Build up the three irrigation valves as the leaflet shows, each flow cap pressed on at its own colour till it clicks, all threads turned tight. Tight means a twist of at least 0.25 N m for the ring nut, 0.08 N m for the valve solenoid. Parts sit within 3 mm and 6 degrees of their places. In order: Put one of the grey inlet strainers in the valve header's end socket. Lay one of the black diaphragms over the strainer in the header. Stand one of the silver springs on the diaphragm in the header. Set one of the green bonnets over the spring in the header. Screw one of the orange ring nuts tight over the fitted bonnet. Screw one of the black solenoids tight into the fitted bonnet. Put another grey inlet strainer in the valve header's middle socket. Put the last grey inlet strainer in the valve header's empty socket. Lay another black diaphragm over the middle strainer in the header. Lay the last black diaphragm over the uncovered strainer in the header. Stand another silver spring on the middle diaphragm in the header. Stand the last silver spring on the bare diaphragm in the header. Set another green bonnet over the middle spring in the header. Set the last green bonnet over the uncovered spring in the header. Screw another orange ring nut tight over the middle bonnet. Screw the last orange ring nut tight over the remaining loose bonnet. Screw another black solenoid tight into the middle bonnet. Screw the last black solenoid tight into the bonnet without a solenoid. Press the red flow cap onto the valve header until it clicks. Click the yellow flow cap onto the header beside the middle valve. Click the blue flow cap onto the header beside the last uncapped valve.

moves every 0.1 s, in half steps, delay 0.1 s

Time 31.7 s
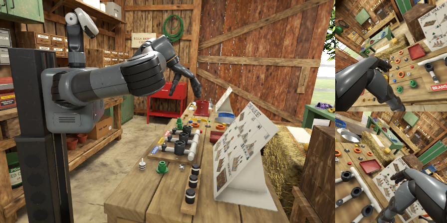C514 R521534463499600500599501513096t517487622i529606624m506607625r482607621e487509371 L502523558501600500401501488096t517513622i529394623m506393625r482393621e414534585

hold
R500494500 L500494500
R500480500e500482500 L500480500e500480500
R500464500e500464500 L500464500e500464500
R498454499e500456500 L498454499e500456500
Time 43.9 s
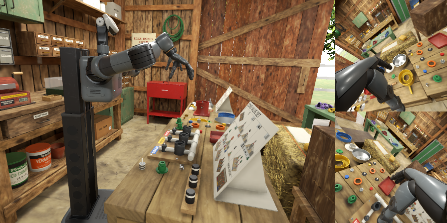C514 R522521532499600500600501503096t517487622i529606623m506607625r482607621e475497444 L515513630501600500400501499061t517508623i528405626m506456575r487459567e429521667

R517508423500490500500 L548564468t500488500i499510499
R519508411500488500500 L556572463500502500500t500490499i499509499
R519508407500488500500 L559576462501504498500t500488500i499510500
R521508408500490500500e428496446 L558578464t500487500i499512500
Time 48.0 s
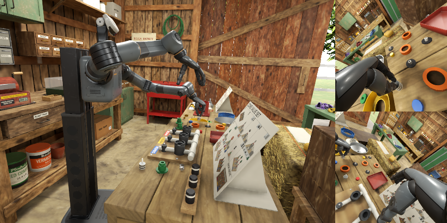C514 R530525495500600500598500519096t517487622i529606623m506607625r482607621e448498422 L563588594500600500400500510000t516463624i524447625m506456567r487459560e460549642

L464462406500512500500
L462474401499514502500
L460478398499514502500
L460476400500512500500e522502470
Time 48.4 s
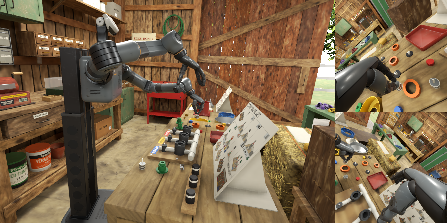C514 R530525495500600500598500519096t517487622i529606623m506607625r482607621e448498422 L555581572500600500402500519000t516463624i524447625m506456567r487459560e464550637

L460478400500512500500e525500466
L460478400500512500500e527500461
L460478400499514502500
L462476399497514501500
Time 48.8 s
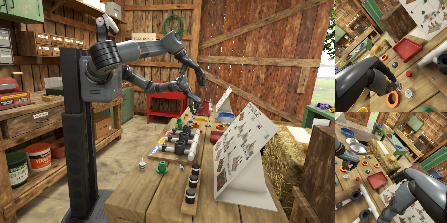C514 R530525495500600500598500519096t517487622i529606623m506607625r482607621e448498422 L546576550500600500404500529000t516463624i524447625m506456567r487459560e470550628

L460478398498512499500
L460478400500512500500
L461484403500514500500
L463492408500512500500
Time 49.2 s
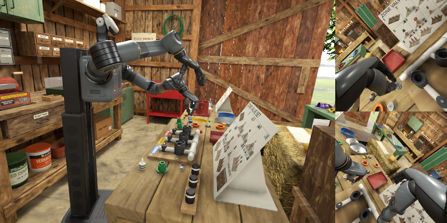C514 R530525495500600500598500519096t517487622i529606623m506607625r482607621e448498422 L537571525500600500408500539000t516463624i524447625m506456567r487459560e476550615

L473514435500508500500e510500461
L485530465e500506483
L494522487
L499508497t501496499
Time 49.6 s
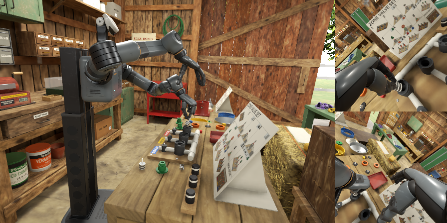C514 R530525495500600500598500519096t517487622i529606623m506607625r482607621e448498422 L534575518500600500409500541000t517461623i524450624m506456567r487459560e477551609

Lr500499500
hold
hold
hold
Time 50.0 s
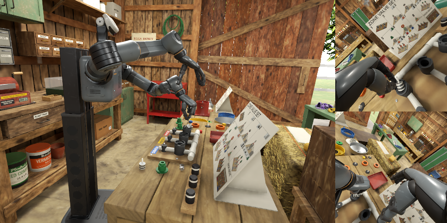C514 R530525495500600500598500519096t517487622i529606623m506607625r482607621e448498422 L534575517500600500409500541000t516461623i524450624m506456567r487458560e477551609

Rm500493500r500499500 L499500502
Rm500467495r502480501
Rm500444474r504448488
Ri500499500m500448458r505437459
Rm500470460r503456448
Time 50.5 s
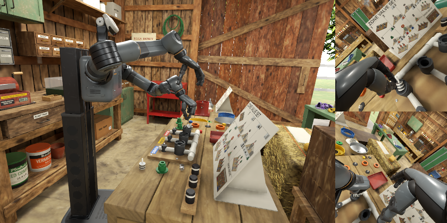C514 R530525495500600500598500519080t517487622i529606624m506562611r485570617e448498422 L534576518500600500409500541000t516461623i524450624m506456567r487458560e477551610

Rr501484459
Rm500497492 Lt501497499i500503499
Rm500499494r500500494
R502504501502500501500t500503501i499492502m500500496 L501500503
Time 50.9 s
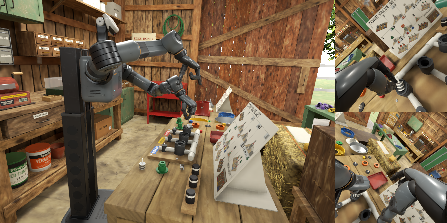C514 R530525495500600500598500519071t517487622i529605624m506543578r487540568e448498422 L534576518500600500409500541000t516461623i524450624m506456567r487458560e477551610

R509520503506502506500t500508502i499487502 L515500518500502500500t500502499i500497500m500500502r500501501
R518540509512504515500t500511502i499484501 L531502539t500511500i501487501m500500505r500501504
R528556512516506521500t500510501i499489500 L548504560500504500500t500516501i502481501m500500507r500502506
R534568512519508524500t500511500i499490500 L561506578500508500500t500514501i501483501m500500506r500501505
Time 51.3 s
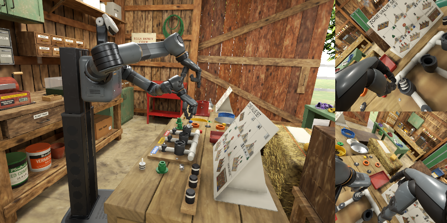C514 R533531496492599506598507517055t517496624i528590625m506544575r487540567e452501423 L538576523500600500410500543000t516466623i524443625m506456570r487459562e476550614

R534572512520508526500t500510500i499489500 L567506586499508502500i501491500r500500503
R532572512520508526500t500510500i499489500 L567504586500506500500
R532570512521508525500t500510500i499489500 L567504586500508500500r500500501
R532570512521508525500t500509500i499488500e529534519 L566504588500508500500
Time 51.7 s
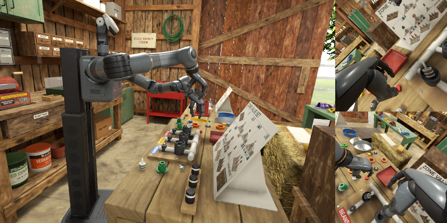C514 R540548500471593524596526513034t517509624i526576625m506544575r487540567e460510427 L555577545500600500413500549017t516477624i526431625m506456575r487460566e474547623

R532572512521508525500t500508500i500494500e530532522 L568504588500506500500
R530574511521508525500t500508500i500494500 L566504588500506500500
R523576513521508525500t500509500 L567502586500506500500
R513574517519506524500t500510500 L564504583501506498500
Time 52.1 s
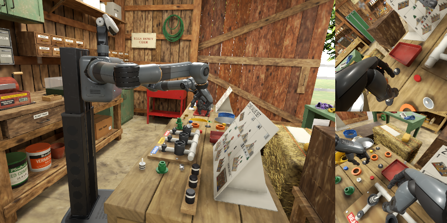C514 R545563503457582538590541513022t517518624i525568625m506544575r487540567e467518433 L567578562499600500415500553017t516477624i526431625m506456575r487460567e475543627

R497572520517506523500t500508498i499490497m500500499r500500499 L550502567501506498500
R484568522516506521500t500502500i500499500m500500499 L535500549500504500500
R481556518509504510500t500501500i500501500m500499500 L519500524
R482540515m500500501 L504498506
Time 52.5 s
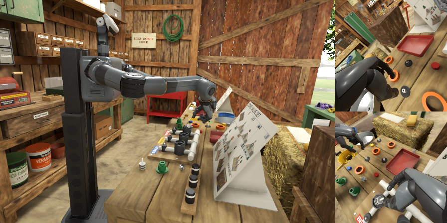C514 R544578508446568550583554516011t517526623i525563624m506544574r487540566e469526436 L578579575499600500417500556017t516477624i526431625m506456575r487460567e477539626

R488520509t500501500r500500501 L498500499501500498500
L497500501
hold
hold
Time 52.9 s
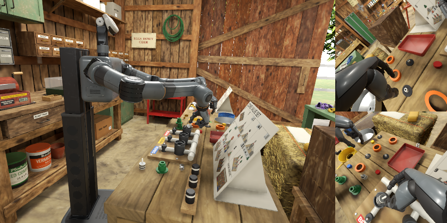C514 R542582510447568550583554515013t517526624i525566625m506544575r487540567e468528436 L578579575500600500417500556017t516477624i526431625m506456575r487460567e477540626

R494512504503500503500t500503500i500497500
R487524508506502506500t500505500i500495500
R483526511t500505500
R484520514t500505500i500495500
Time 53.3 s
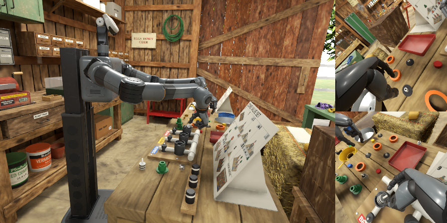C514 R540585511445565552582556516008t517529624i525563625m506544575r487540567e467530436 L578579575500600500417500556017t516477624i526431625m506456575r487460567e477540626

R490510509t500504500i500495500
Rt500504500i500495500
Rt500504500i500494500
R500500500t500505500i500499500
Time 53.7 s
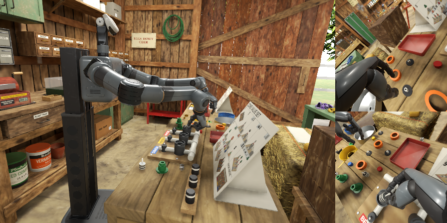C514 R539587512445565552582556516000t517534624i524558625m506544575r487540567e467530436 L578579575500600500417500556017t516477624i526431625m506456575r487460567e477540626

Rt500505500
Rt499505500i500501499
Rt500501499i500497499
Rt500503499i499492498m500500498r500500498
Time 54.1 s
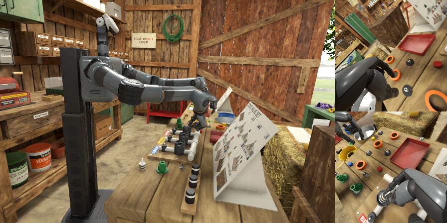C514 R539587512445565552582556516000t517539624i525558625m506544575r487540567e467530436 L578579575500600500417500556017t516477624i526431625m506456575r487460567e477540626

Rt501503498i499491497m500499497r500500497
Ri499492498
Rt501504499m500500497r500500497
R497494501t501505499i500496499m500500497r500500497
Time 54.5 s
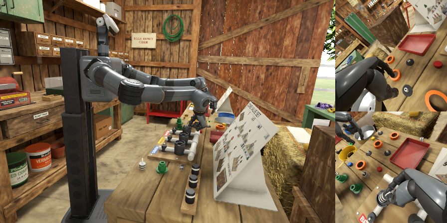C514 R539587512445565552582556516000t516538623i524555625m506543573r487540564e467530436 L578579575500600500417500556017t516477624i526431625m506456575r487460567e477540626

R500488500498500499500m500500497r500500497e503488499
R499482502489500490500m500500497e497474490
R494476506478498477500m500500497r500501498e491470484
R491476507474498473500
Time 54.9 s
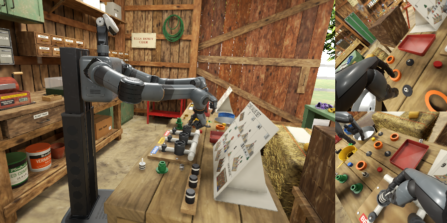C514 R539584513449571548585552513000t516538623i524555625m506543569r487540561e466526434 L578579575500600500417500556017t516477624i526431625m506456575r487460567e477540626

R490478509474500471500
R490482509476500472500
R490484509475500474500
R490488509474500473500
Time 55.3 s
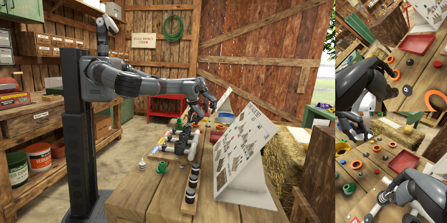C514 R537580514466588532594534505000t516538623i524555625m506543567r487541560e465522432 L578579575500600500417500556017t516477624i526431625m506456575r487460567e477540626

R490488511474500473500
R487490512475500474500
R489492513475500474500
R489496513474498473500
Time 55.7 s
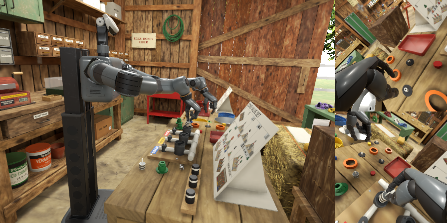C514 R535578516485598514599515500000t516538623i524555625m506543567r487541560e466522433 L578579575500600500417500556017t516477624i526431625m506456575r487460567e477540626

R488498510475498476500
R491498507486500484500
hold
hold
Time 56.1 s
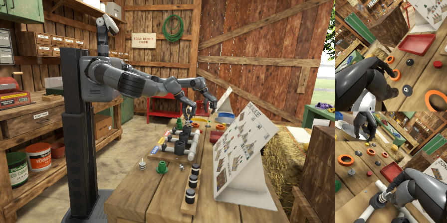C514 R534578517500600500600500500000t516538623i524555625m506543567r487541560e468523435 L578579575500600500417500556017t516477624i526431625m506456575r487460567e477540626

hold
hold
hold
R499502497498500493500
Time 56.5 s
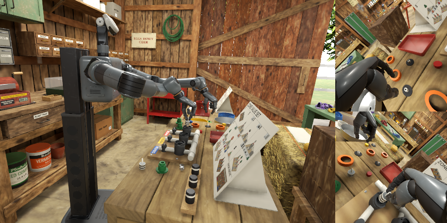C514 R534578517501600500600499500000t516538623i524555625m506543567r487541560e468523435 L578579575500600500417500556017t516477624i526431625m506456575r487460567e477540626

R498504495497500486500
R494504498495500483500
R491504501495500483500
R493508502498500489500
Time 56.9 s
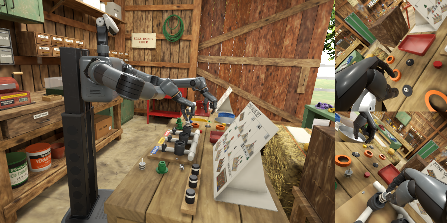C514 R533579516512599497599488500000t516538623i524555625m506543567r487541560e466525434 L578579575500600500417500556017t516477624i526431625m506456575r487460567e477540626

R497510501
R500510500t502506498m500501499
R500510500
R500510500
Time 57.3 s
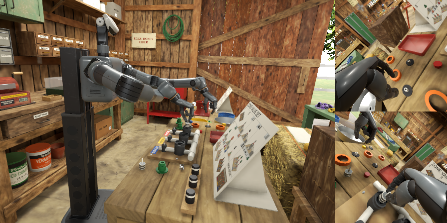C514 R533581516513599497599487500000t516539623i524555625m506544567r487541560e466527434 L578579575500600500417500556017t516477624i526431625m506456575r487460567e477540626

R500510500
R500510500e502496501
R500510500e502496501
R500508500
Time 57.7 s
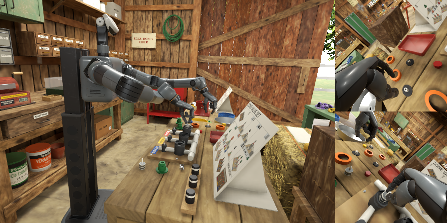C514 R533583516513599497599487500000t516539623i524555625m506544566r487541560e466527434 L578579575500600500417500556017t516477624i526431625m506456575r487460567e477540626

R499508502
R500508500
R498510499
R498510499
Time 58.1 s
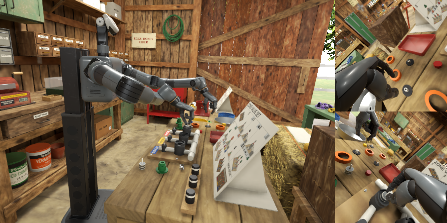C514 R533585516513599497599487500000t516539623i524556625m506544566r487541560e466528434 L578579575500600500417500556017t516477624i526431625m506456575r487460567e477540626

R500510500
R500510500
R500510500
R500508500
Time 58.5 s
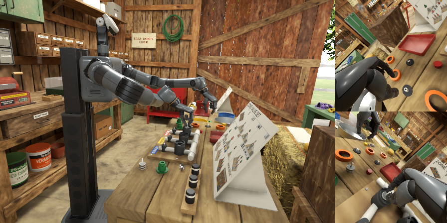C514 R533587517513599497599487500000t516539623i524555625m506544566r487541560e466529434 L578579575500600500417500556017t516477624i526431625m506456575r487460567e477540626

R500508500
hold
hold
Rt502504499
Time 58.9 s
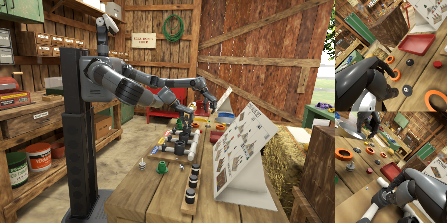C514 R533588516514599497599486500000t516539623i524555625m506544566r487541560e466530435 L578579575500600500417500556017t516477624i526431625m506456575r487460567e477540626

hold
Rt502503499i500496499 L500504500
R500504500t501501500i500499500 L500518500
Rt500499500i500501500 L501538503
Rt500499500i500501500 L501560504e495516496
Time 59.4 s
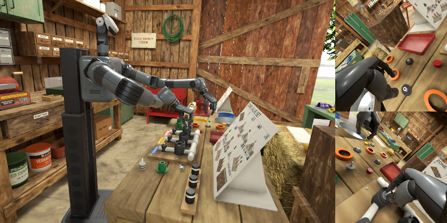C514 R533589516514599497599486500000t516538623i524556625m506544566r487541560e466530435 L578584575500600500417500556017t516477624i526431625m506456575r487460567e476541625

R500502500t500498500i500502500 L499574504
R500498500t500498500i500503500 L499566502
R500494500t500494500i500506500m500500501r500500501 L500548500
R500476500t500488500i501510500m500499505r500499504 L498524499
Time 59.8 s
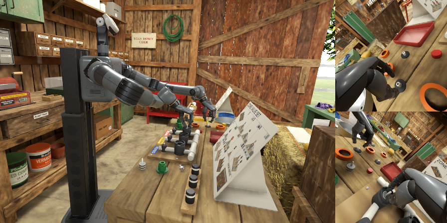C514 R533588516513599497599487500000t516535623i525559625m506544567r487541560e466530434 L578597576500600500417500556017t516477624i526431625m506456575r487460567e475545623

R498458493t500484500i501514499m500500506r500499505 L498508499
R497454463499496504500m500500506r500499505
R496462430500490506500m500500504r500500503
R496474407502488507500i500502500e429440442
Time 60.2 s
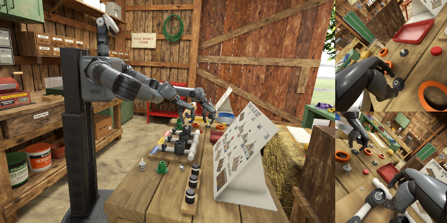C514 R533580509511599497599489503021t516520623i526573624m506544573r487540566e460522428 L578598576500600500417500556017t516477624i526431625m506456575r487460567e475546623

R494486398501488509500e425434447
R495490396501488509500
R494490400501490509500 L499500502
R493490402501490509500
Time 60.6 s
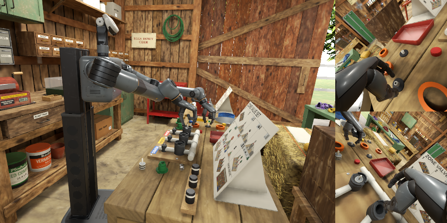C514 R531577486505600499599495512022t516519623i526573625m506544574r487540566e443509418 L578598576500600500417500556017t516477624i526431625m506456575r487460567e475546623

R496490405501490509500
R496492422500492506500
R497494444501494504500
R499498472
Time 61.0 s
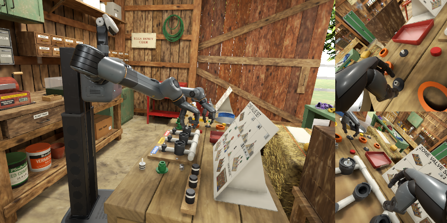C514 R530575468500600500598500518022t516519623i526573625m506544574r487540566e433501416 L578598576500600500417500556017t516477624i526431625m506456575r487460567e475546623

R500498494
R500500500
hold
Lt501497500i500503500
L501506498502500501500t501495500i500505500
